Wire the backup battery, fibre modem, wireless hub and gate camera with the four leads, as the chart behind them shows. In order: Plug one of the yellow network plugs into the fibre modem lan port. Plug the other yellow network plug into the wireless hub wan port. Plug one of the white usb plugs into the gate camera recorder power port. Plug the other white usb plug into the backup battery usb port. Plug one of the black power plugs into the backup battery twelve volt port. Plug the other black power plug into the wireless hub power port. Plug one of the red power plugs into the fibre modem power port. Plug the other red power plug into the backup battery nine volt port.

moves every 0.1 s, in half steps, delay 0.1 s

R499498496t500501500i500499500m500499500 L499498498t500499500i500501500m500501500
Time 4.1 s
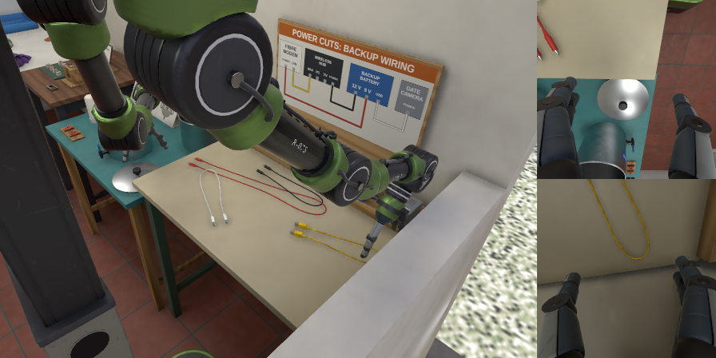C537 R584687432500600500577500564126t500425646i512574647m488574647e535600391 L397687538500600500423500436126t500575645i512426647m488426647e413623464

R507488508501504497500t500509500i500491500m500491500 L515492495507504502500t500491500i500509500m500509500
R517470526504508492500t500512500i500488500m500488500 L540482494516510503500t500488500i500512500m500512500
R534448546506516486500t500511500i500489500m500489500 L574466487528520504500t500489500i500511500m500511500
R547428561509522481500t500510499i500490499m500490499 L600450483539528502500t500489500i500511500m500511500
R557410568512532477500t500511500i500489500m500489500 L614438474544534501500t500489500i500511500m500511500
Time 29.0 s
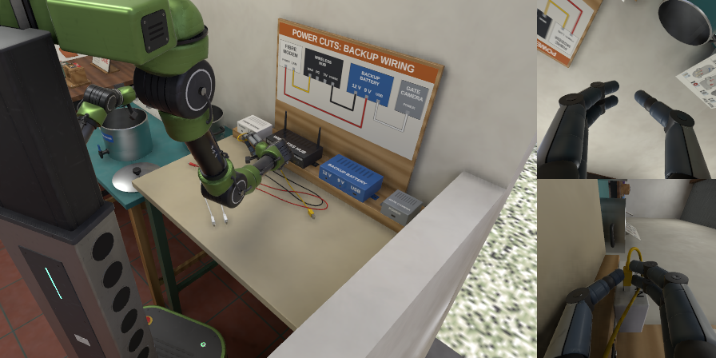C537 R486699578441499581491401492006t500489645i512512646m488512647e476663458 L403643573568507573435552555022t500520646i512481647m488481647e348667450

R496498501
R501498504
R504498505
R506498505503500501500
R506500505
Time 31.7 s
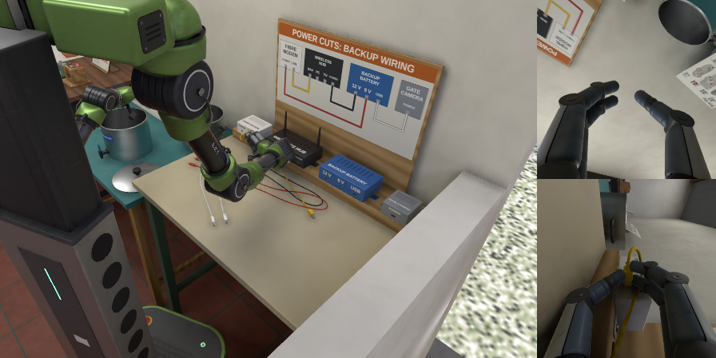C537 R488699581442499581490401492004t500491644i512512645m488512647e478661462 L403642572568507573435552555022t500520646i512481647m488481647e348667450

R499496498500500500500
R497496497
R496496495
R496496495501500502500
hold
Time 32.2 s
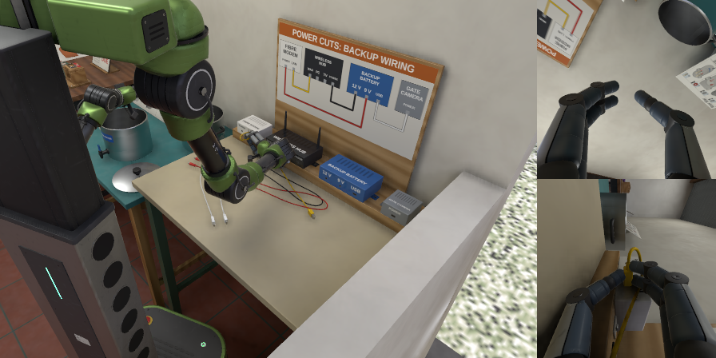C537 R488699581441499581491401492004t500491644i512512645m488512647e477662461 L403643573568507573435552555022t500520646i512481647m488481647e348667450

hold
R499496498
hold
R500496500
hold
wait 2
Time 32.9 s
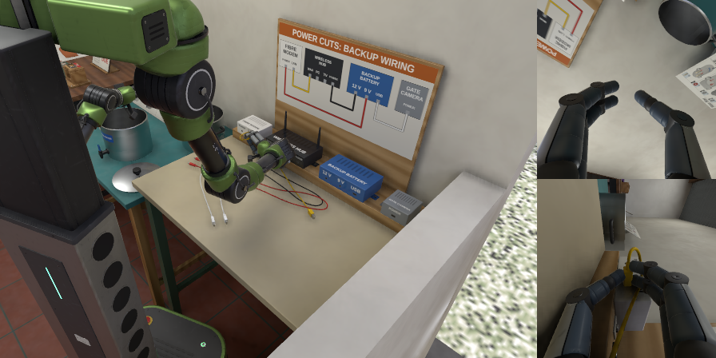C537 R488699581441498581491401492004t500490644i512512645m488512647e478661462 L403643573568507573435552555022t500520646i512481647m488481647e348667450

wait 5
R499494498t500523487i500482492m500478489
Rt500512494i500490496m500488494
Rt500497500i500501500m500501498
R499494498t500491502i500506502m500507500
R504496492t500491501i500507501m500508500
R508496487t500492501i500507501m500508501
R514496477t500497500i500503500
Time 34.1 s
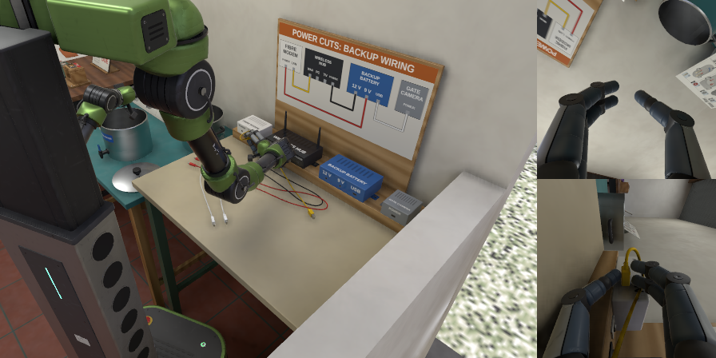C537 R489698580441498581491401491020t500480645i512518646m488518646e478661461 L403643573568507573435552555022t500520646i512481647m488481647e348667450

R516492472m500504500
R514482464t500501500m500502500
R507470462
R496454459t500501500
R485436459m500500501
